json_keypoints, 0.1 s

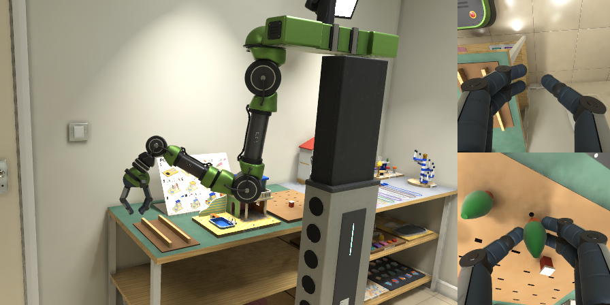R 407 -448 70, 8 8 -99, -49 87 3, 20, tips 0 -19 145, 12 18 147, -12 16 146. L 306 570 208, 0 0 -100, 17 99 0, 18, tips 0 18 146, 12 -17 147, -12 -17 147. Base. Camera -936 1049 680, 81 -56 -19, -56 -83 5
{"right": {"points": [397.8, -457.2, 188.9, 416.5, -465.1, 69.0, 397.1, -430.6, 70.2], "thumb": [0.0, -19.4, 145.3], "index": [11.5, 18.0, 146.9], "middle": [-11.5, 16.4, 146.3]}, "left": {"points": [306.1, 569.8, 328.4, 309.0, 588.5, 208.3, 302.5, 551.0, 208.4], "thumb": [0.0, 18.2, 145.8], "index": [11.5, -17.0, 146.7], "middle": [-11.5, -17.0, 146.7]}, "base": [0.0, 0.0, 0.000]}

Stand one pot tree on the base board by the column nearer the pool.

{"right": {"points": [395.0, -409.1, 201.4, 410.2, -410.6, 81.7, 397.9, -388.8, 82.5], "thumb": [0.0, -10.4, 142.3], "index": [11.5, 10.8, 144.5], "middle": [-11.5, 10.5, 144.3]}, "left": {"points": [306.0, 569.8, 328.4, 309.0, 588.4, 208.3, 302.5, 550.9, 208.4], "thumb": [0.0, 18.1, 145.9], "index": [11.5, -17.1, 146.7], "middle": [-11.5, -17.1, 146.7]}, "base": [0.0, -0.2, 0.000]}
